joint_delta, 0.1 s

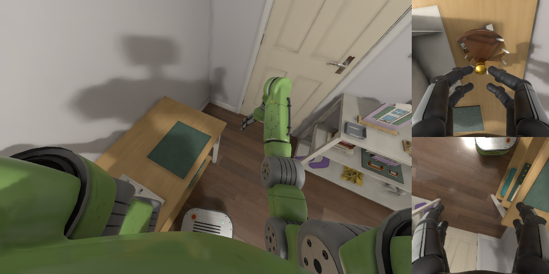R joints -2 6 71 34 123 144 36, 568 -177 277, 0 0 -100, 0 100 0, 126, tips 18 -74 147, 18 74 147, -18 74 147, -18 -74 147. L joints 93 -4 70 42 129 141 -85, 76 649 227, 6 -3 -100, 48 88 0, 26, tips 19 21 146, 18 -21 147, -18 -21 146, -18 20 146. Torso joints 839. Base. Camera 101 13 871, 53 9 -85, 17 -99 0

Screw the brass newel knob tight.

L499520436568494514762500t500501500i500500500m500500500r500500500 B500500500
